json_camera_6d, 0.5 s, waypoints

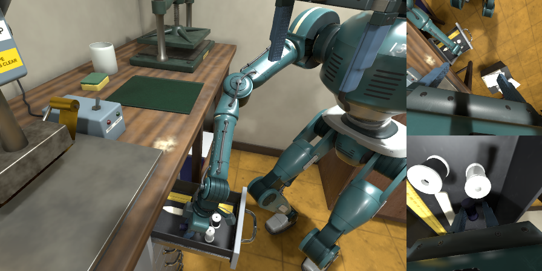R -48 292 708, -38 73 57, -5 60 -80, 36. L 143 -96 308, -4 80 59, 52 52 -68, 110. Camera 672, 4 -80 -59
{"right": {"position": [-0.048, 0.292, 0.708], "rotation": [0.924, 0.327, 0.196, -0.045, 0.604, -0.796], "gripper": 0.036}, "left": {"position": [0.143, -0.096, 0.308], "rotation": [0.856, -0.279, 0.435, 0.515, 0.524, -0.678], "gripper": 0.110}}

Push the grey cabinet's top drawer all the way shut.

{"right": {"position": [0.037, 0.225, 0.650], "rotation": [0.899, 0.411, 0.148, -0.150, 0.609, -0.779], "gripper": 0.036}, "left": {"position": [0.143, -0.096, 0.308], "rotation": [0.856, -0.278, 0.435, 0.515, 0.524, -0.678], "gripper": 0.110}}
